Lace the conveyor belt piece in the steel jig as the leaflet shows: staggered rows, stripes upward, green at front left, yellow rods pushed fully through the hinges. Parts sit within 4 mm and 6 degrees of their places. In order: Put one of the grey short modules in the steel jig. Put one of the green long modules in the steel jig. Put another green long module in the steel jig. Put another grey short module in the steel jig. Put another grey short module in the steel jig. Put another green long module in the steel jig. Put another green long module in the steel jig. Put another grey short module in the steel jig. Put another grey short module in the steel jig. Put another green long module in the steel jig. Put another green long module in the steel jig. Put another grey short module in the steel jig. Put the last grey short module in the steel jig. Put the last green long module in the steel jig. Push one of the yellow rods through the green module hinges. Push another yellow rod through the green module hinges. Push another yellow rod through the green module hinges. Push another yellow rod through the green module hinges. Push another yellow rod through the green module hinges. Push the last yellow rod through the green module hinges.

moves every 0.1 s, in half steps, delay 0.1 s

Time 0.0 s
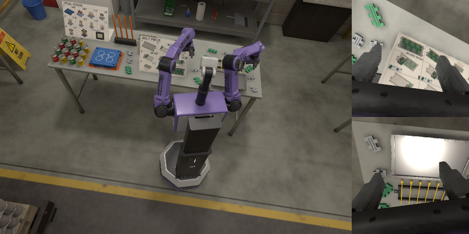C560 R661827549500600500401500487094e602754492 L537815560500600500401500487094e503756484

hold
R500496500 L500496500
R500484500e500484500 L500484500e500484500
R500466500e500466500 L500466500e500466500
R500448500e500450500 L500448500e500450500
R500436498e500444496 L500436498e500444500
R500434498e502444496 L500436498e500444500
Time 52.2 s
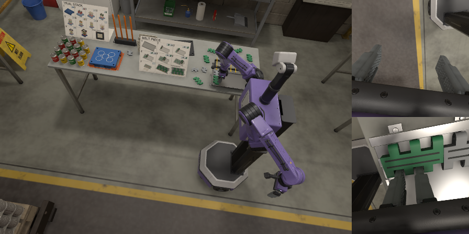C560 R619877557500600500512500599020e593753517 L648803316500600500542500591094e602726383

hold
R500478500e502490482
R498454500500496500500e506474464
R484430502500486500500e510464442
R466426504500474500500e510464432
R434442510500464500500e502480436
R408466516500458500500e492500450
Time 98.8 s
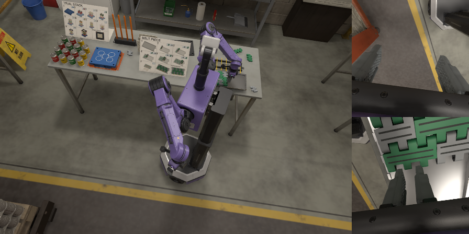C560 R637870557500600500513500599020e574769584 L519803342500600500564500577094e493726419

R453466598500492500500
R445486615500490500500e426476481
R442496620500492500500e433482481
R442500620500492500500e441490483
R442500620500494500500e453494486
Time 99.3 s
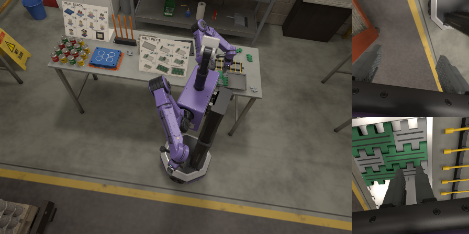C560 R625864581501600500506500600020e555762580 L519803342500600500564500577094e493726419

R442500618501492502500e459498488
R440500621501492502500
R440500621501492502500
R440500621500494500500
R440502621502492499500e484518502
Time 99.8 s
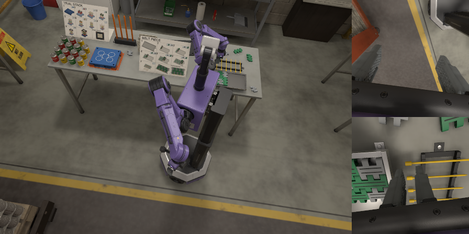C560 R614864603500600499501501600020e550762578 L519803342500600500564500577094e493726419

R442508618502492499500e490526507
R447524608502492499500e497536513
R455540591500492500500
R470550562
R484550533502496501500
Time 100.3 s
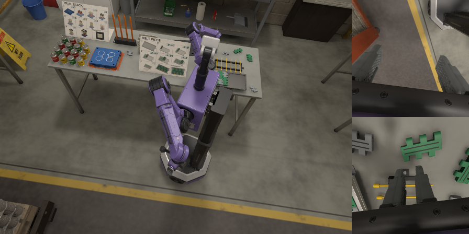C560 R602869627501600499495501600020e548770581 L519803342500600500564500577094e493726419

R495536512502498501500
R501518502
hold
hold
hold
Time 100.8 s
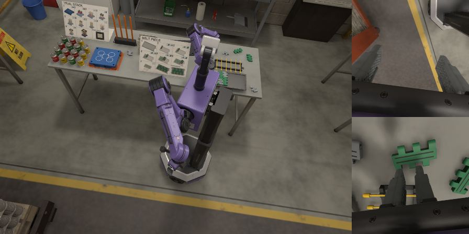C560 R601874629500600500494500600020e550772582 L519803342500600500564500577094e493726419

hold
R509516502
R517532501
R521544502
R518546503500498500500
R514540504
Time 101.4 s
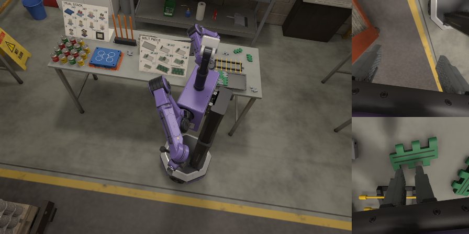C560 R604879629500600500494500600020e554776584 L519803342500600500564500577094e493726419

R507536502e510528507
R502532499
R500528500
R500520500
hold
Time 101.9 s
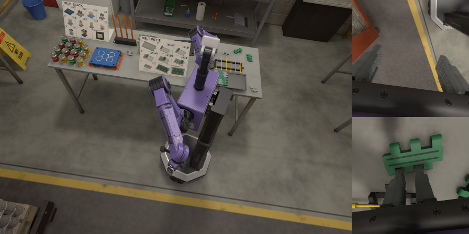C560 R605886630500600500494500600020e556780585 L519803342500600500564500577094e493726419

hold
hold
R499500498500500500480
hold
hold
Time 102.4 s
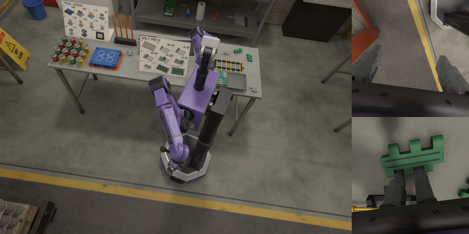C560 R605887630500600500494500600013e556781585 L519803342500600500564500577094e493726419

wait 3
R500476500
R500450500
R500416500500502500500
R503398495500506500500
R521398469500508500500e476444480
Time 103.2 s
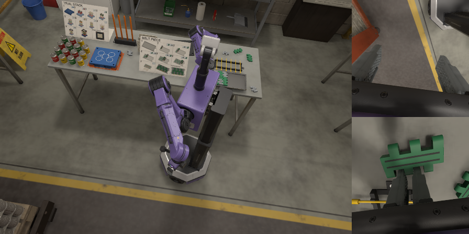C560 R605879630500600500494500600013e553774583 L519803342500600500564500577094e493726419

R540412441500508500500
R559440415500508500500
R570464402498508501500
R576484394498508501500e520482498
R578494391498508501500e526492503
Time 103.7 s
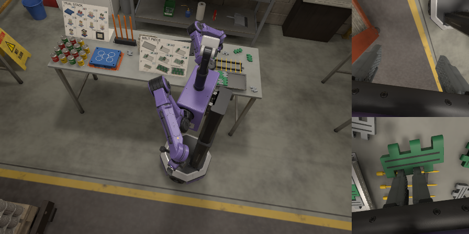C560 R615864616500600501500499600013e553765581 L519803342500600500564500577094e493726419

R575498390500508500500e531496506
R575498390499508498500e542502509
R575498390499508498500e544504510
R577500389498508499500e553510512
R578500391500508500500e560516512
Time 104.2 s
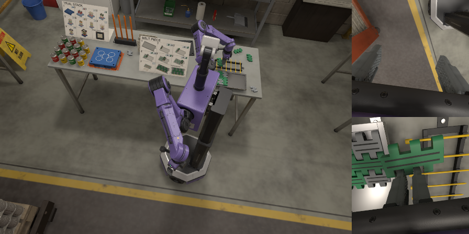C560 R630863595500600501505499600013e559765582 L519803342500600500564500577094e493726419

R576504392500508500500
R571514397500508500500
R563526408498508499500
R544538434
R527542461499504498500
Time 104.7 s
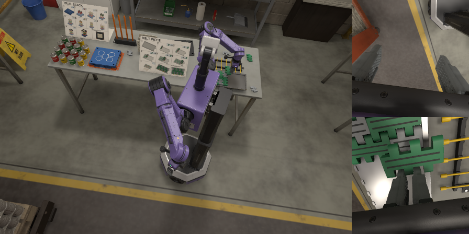C560 R646866571500600500512500599013e576771585 L519803342500600500564500577094e493727419

R510532485
hold
hold
hold
hold
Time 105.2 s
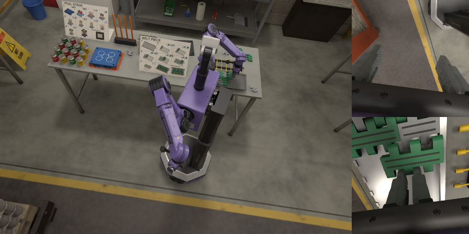C560 R649871568501600500513500599013e579772585 L519803342500600500564500577094e493727419

hold
R504502501
R508504500
R512506497
R513506496
R513506496
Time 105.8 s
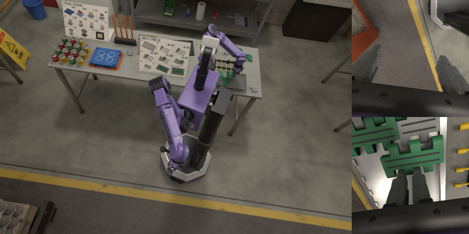C560 R650872568501600500513500599013e580773585 L519803342500600500564500577094e493727419

R513506496
R510506499
R508510500
R504512499
R502514499
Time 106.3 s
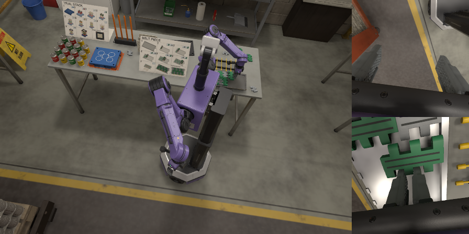C560 R652873567501600500513500599013e583775585 L519803342500600500564500577094e493727419

R501510502
R502508506
R498504507
R493502506
R488502503
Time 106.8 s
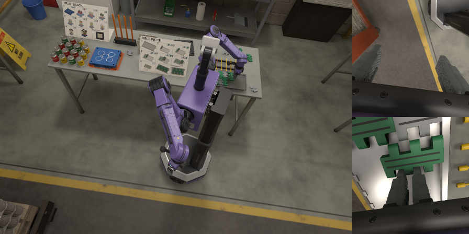C560 R653875568501600500513500599013e583776585 L519803342500600500564500577094e493727419

R487502504
R487504504
R487506504
R490508503
R494508502
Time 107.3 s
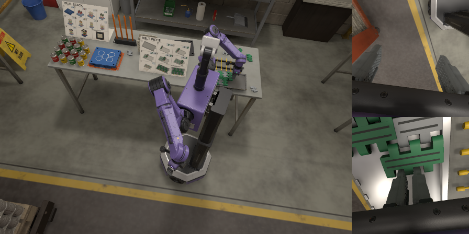C560 R650876568501600500513500599013e582775585 L519803342500600500564500577094e493727419

R499506502
hold
R501502502
hold
hold
R501502502500500500510
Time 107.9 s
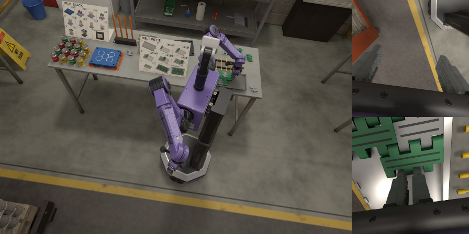C560 R649877568501600500513500599013e582775585 L519803342500600500564500577094e493727419

R501502502500500500507
hold
hold
hold
hold
R499474498
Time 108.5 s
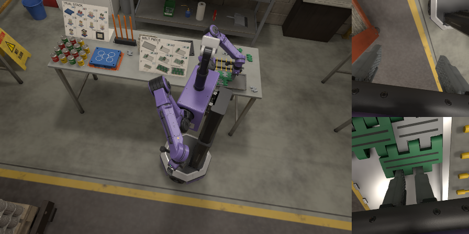C560 R649877569501600500513500599020e582775585 L519803342500600500564500577094e493727419

R496450501
R478428512500504500500
R453428526501508502500
R420444541501512502500
R397468554499512502500e400454482
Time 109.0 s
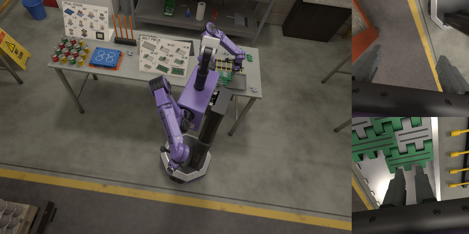C560 R645866571501600500515500599020e575770585 L519803342500600500564500577094e493727419

R382488562498512501500e395460475
R379498565498512501500e398466470
R377502565500512500500e403466465
R379500565501512502500e410470461
R378502563501510502500e416476459
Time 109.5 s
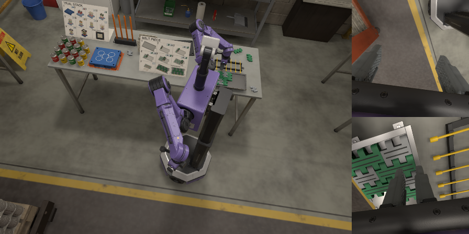C560 R618864586501600500525500597020e550760577 L519803342500600500564500577094e493726419

R380506562501510502500e424482459
R389522558501512502500e439494467
R404540552501512502500
R435552535501510502500
R466552520500508500500
